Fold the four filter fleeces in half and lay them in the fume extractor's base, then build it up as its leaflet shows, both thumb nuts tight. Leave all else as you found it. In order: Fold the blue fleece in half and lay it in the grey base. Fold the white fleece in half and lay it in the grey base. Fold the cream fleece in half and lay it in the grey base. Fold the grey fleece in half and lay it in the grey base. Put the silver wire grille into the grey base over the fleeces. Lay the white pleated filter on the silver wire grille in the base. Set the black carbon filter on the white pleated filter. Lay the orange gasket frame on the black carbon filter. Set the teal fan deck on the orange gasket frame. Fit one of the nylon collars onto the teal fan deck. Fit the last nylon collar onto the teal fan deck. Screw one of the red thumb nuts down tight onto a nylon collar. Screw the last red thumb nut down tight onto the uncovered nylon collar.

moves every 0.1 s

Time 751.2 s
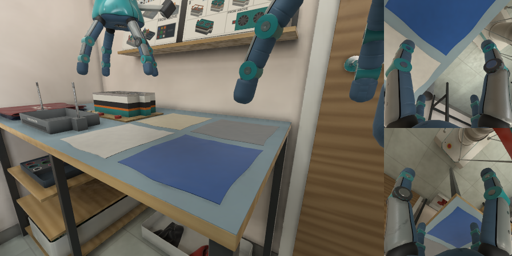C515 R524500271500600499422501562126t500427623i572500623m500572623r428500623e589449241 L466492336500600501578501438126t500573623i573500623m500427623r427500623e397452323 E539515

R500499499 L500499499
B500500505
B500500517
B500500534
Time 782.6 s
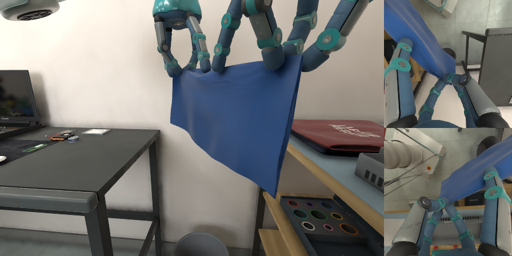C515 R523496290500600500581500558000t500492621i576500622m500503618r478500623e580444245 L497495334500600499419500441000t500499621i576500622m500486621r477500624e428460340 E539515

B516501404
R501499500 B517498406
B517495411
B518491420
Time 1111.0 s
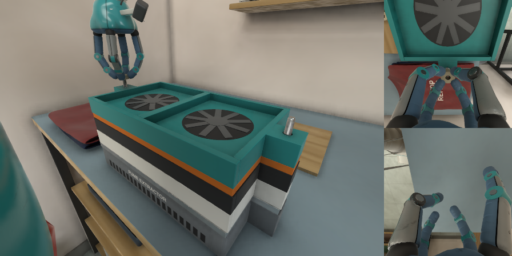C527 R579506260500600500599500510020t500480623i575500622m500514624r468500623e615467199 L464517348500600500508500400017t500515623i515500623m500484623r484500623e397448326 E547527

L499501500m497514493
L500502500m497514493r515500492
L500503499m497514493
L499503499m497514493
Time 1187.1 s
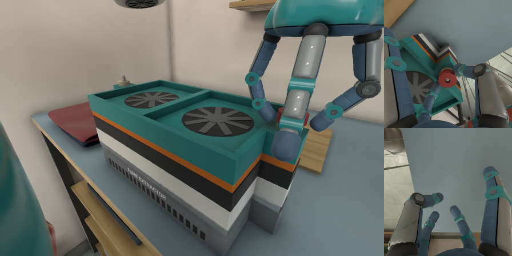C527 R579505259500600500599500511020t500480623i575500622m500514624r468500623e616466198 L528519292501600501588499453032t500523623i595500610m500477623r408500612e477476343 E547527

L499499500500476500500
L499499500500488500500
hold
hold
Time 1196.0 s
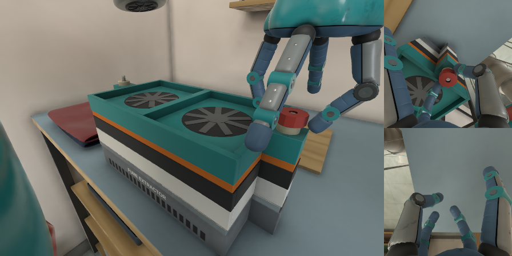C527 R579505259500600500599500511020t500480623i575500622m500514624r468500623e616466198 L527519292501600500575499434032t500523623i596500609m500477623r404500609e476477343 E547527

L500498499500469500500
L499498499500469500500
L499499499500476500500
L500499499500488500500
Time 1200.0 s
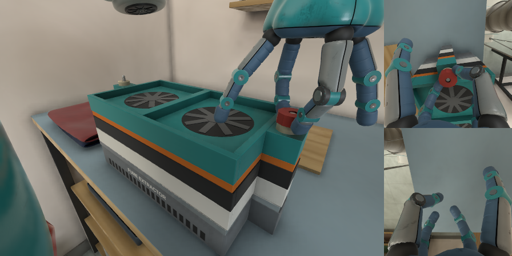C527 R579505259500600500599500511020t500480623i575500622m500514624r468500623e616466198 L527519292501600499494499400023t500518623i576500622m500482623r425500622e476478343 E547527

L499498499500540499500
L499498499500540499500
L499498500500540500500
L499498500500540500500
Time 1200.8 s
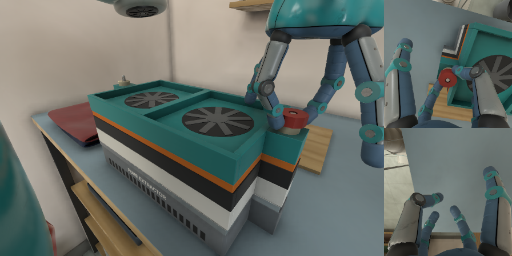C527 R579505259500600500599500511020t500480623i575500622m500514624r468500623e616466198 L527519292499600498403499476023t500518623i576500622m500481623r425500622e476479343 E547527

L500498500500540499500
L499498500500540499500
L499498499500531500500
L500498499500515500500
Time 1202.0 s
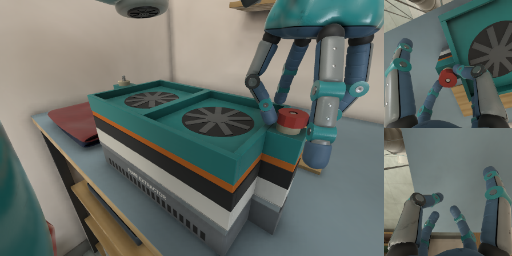C527 R579505259500600500599500511020t500480623i575500622m500514624r468500623e616466198 L527519292499600499403499526028t500520623i576500622m500479623r425500622e477480342 E547527

hold
Lt500502500i509500495r491500495
Li514500492r488500494
Li515500491r486500492
Li511500492r489500493
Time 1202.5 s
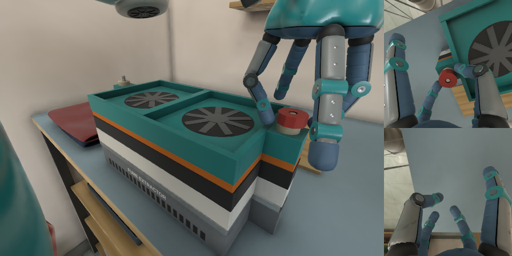C527 R579505259500600500599500511020t500480623i575500622m500514624r468500623e616466198 L527519292499600499403499526033t500523623i587500616m500477623r413500616e477480342 E547527

Li507500494
Lr496500497
Li502500498r497500497
L500498500500498500500i503500498r497500497
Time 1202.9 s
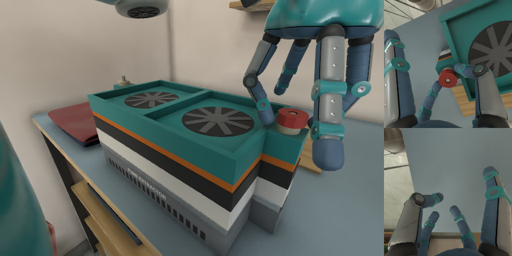C527 R579505259500600500599500511020t500480623i575500622m500514624r468500623e616466198 L527519292499600499403499526033t500523623i590500613m500477623r408500612e477480342 E547527

L500498500500487500500r497500497
L500499499500475500500r498500498
L499499499500470500500i503500497
L499499500500469501500i503500497
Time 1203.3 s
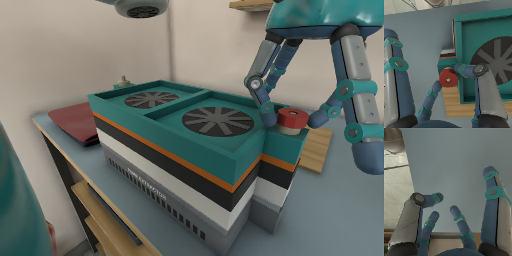C527 R579505259500600500599500511020t500480623i575500622m500514624r468500623e616466198 L527519292499600498400499496033t500523623i592500612m500477623r410500613e477479342 E547527

L499498500500469501500i503500497
L499498499501469500500i505500496r496500497
L499499499501469500500
L499499499500469500500
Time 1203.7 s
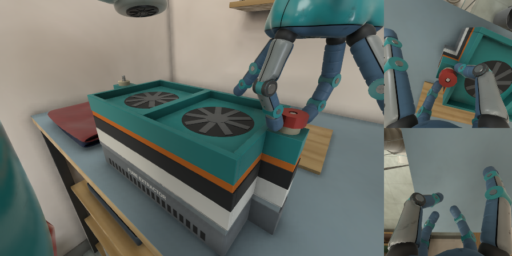C527 R579505259500600500599500511020t500480623i575500622m500514624r468500623e616466198 L527519292500600498410499457033t500523623i592500612m500477623r409500613e477479343 E547527

L500499500500469500500r497500497
L500498500500469500500r497500497
L499498499500469501500r497500497
L499499499500469501500r498500498
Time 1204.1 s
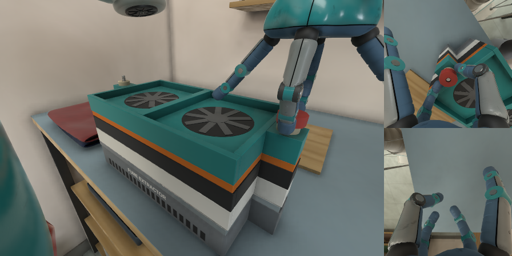C527 R579505259500600500599500511020t500480623i575500622m500514624r468500623e616466198 L528519292501600498439499421033t500523623i596500609m500477623r407500612e476479343 E547527

L499499499500469500500
L500499499500469500500
L500499499500469500500r498500498
L499499499500469500500r498500498
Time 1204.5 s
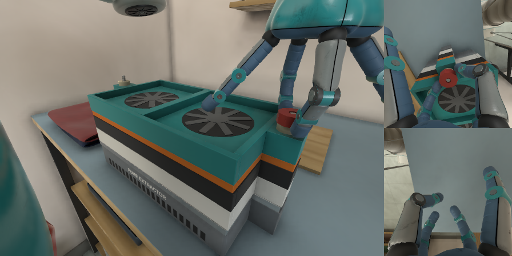C527 R579505259500600500599500511020t500480623i575500622m500514624r468500623e616466198 L528519292501600498487498401033t500523623i596500609m500477623r408500613e476479343 E547527

L499498500501469500500r498500498
L499498500501469501500
L499499499500469501500
L499499499500469500500r496500497
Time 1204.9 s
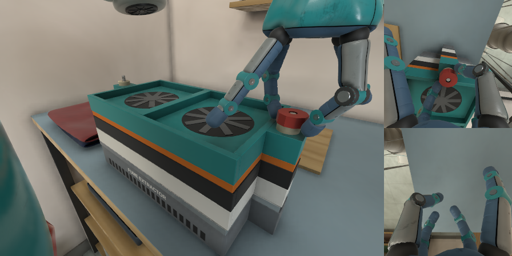C527 R579505259500600500599500511020t500480623i575500622m500514624r468500623e616466198 L527519292501600499533499405033t500523623i596500609m500477623r410500614e476478343 E547527

L499499499500469500500
L499498499500469500500
L500498499500469500500r497500497
L500499499500469500500r497500497
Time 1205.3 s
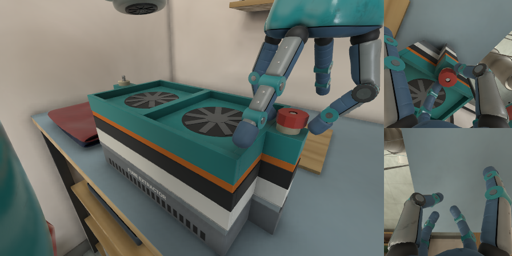C527 R579505259500600500599500511020t500480623i575500622m500514624r468500623e616466198 L527519292502600500571498430033t500523623i596500609m500477623r407500611e476478343 E547527

L499499500500469501500r497500497
L499499500500469501500r498500498
L499499499501471500500
L499499499501482500500
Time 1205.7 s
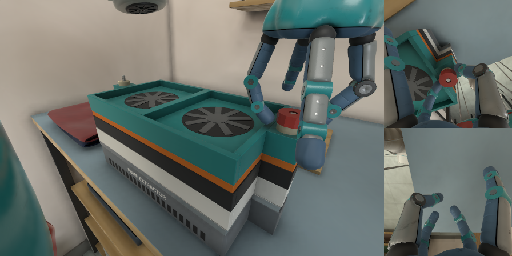C527 R579505259500600500599500511020t500480623i575500622m500514624r468500623e616466198 L527519292502600500593499464033t500523623i596500609m500477623r407500612e477478343 E547527

L499498499500493500500r498500498
Lr498500498
Lr498500498
hold
L500499500
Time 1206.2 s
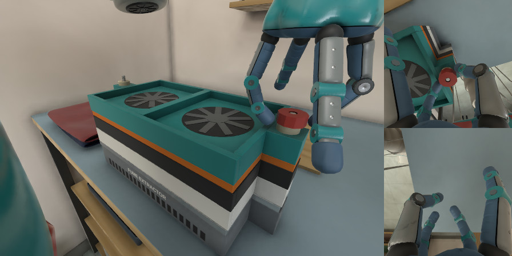C527 R579505259500600500599500511020t500480623i575500622m500514624r468500623e616466198 L527519292502600501597499474033t500523623i596500609m500477623r410500614e477478343 E547527

hold
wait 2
Lt500495500m500506500r494500495
hold
Lt500495500r494500495
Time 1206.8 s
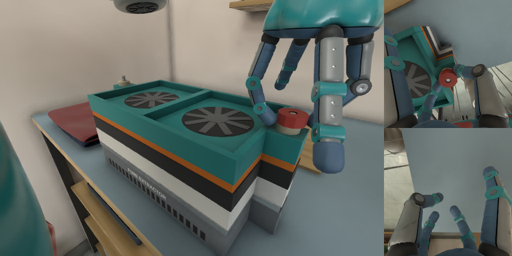C527 R579505259500600500599500511020t500480623i575500622m500514624r468500623e616466198 L527519292502600501597499474027t500520623i596500609m500480624r407500612e477478343 E547527

Lt500495500
Lt500497499m500505498r499500499
Lt500494497i498500502m500510495r502500501
Lt500492495i495500504m500514493r505500504
L499499499i493500506m500513494r505500504
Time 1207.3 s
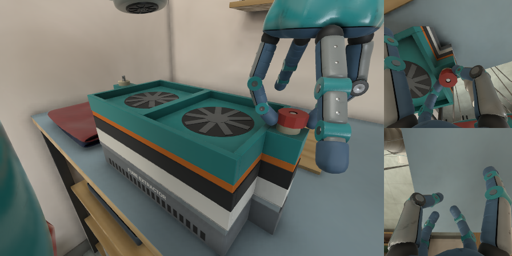C527 R579505259500600500599500511020t500480623i575500622m500514624r468500623e616466198 L527519292502600501597499474023t500518623i594500610m500481623r407500611e477478343 E547527

Lt500491496m500513494r505500504
Li495500504r505500504
Li495500504r506500504
Lr506500504
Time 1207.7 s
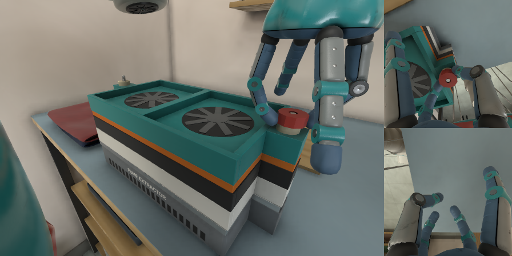C527 R579505259500600500599500511020t500480623i575500622m500514624r468500623e616466198 L527519292502600501597499474023t500518623i589500615m500482623r411500615e477478343 E547527

Li497500502r506500504
Lr506500503
Lr506500503
Li499500501
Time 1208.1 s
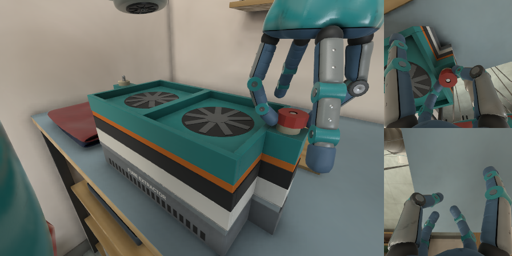C527 R579505259500600500599500511020t500480623i575500622m500514624r468500623e616466198 L527519292502600501597499474023t500518623i585500618m500482623r420500620e477478343 E547527

Li498500501r505500502
hold
Li499500500
hold
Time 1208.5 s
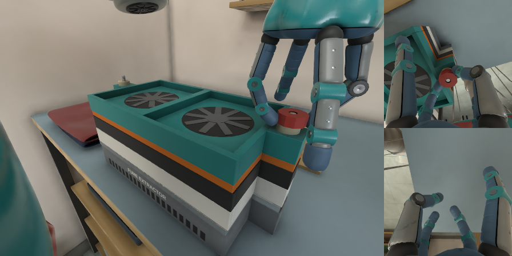C527 R579505259500600500599500511020t500480623i575500622m500514624r468500623e616466198 L527519292502600501597499474023t500518623i580500621m500482623r424500621e477478343 E547527

L499498499500509500500
L499498499500525500500
L499498499500536500500
L499498499500540499500
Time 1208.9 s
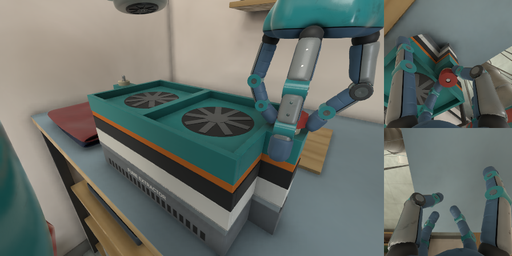C527 R579505259500600500599500511020t500480623i575500622m500514624r468500623e616466198 L527519292501600500580499440023t500518623i580500621m500482623r424500621e477478343 E547527

L499499499500540499500
L499498499500540499500
L499498499500540500500
L499498499500541500500
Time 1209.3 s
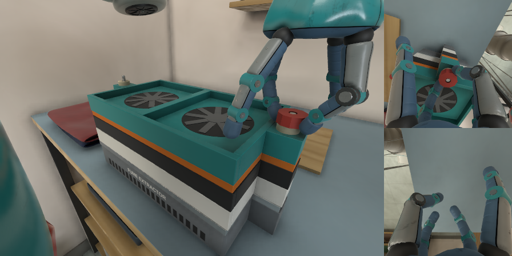C527 R579505259500600500599500511020t500480623i575500622m500514624r468500623e616466198 L527519292502600500539499408023t500518623i580500621m500482623r424500621e476478343 E547527

L499498499500541499500
L499498500500540499500
L499498500500540500500
L499499499500540500500
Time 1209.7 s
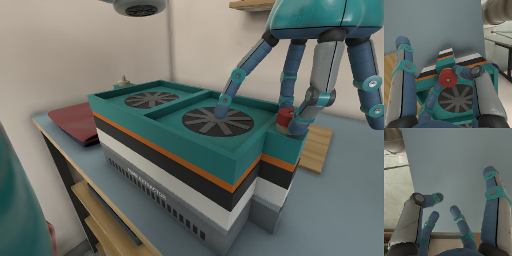C527 R579505259500600500599500511020t500480623i575500622m500514624r468500623e616466198 L527519292501600499473499404023t500518623i580500621m500482623r424500621e476479343 E547527

L499499499500540499500
L499498499499540499500
L499498500500541500500
L499499500500540500500
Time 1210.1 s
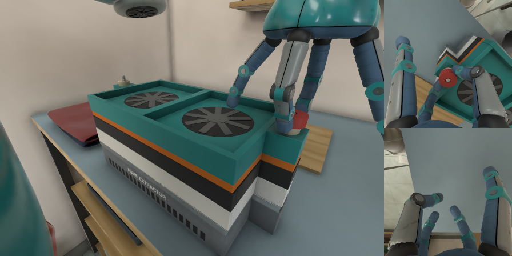C527 R579505259500600500599500511020t500480623i575500622m500514624r468500623e616466198 L527519292500600498423499436023t500518623i580500621m500482623r424500621e476479343 E547527

L499498499500540499500
L499498499500540499500
L499499500500540500500
L499499500500540500500
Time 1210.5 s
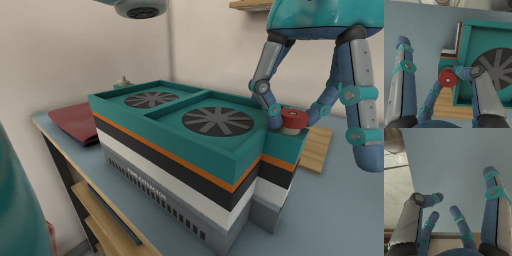C527 R579505259500600500599500511020t500480623i575500622m500514624r468500623e616466198 L527519292499600498401499490023t500518623i580500621m500482623r424500621e477480342 E547527

L500498499500541499500
L500498499500532499500
L499498500500515500500
hold
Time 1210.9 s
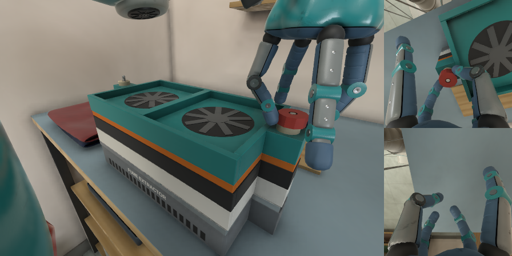C527 R579505259500600500599500511020t500480623i575500622m500514624r468500623e616466198 L527519292499600499403499526023t500518623i580500621m500482623r424500621e477480342 E547527

L500499499500500500500
hold
Lt500496498i502500499m500507497
Lt500499500i501500500m500500501
L499498500t500501500m500498500
Lt500502500m500497500
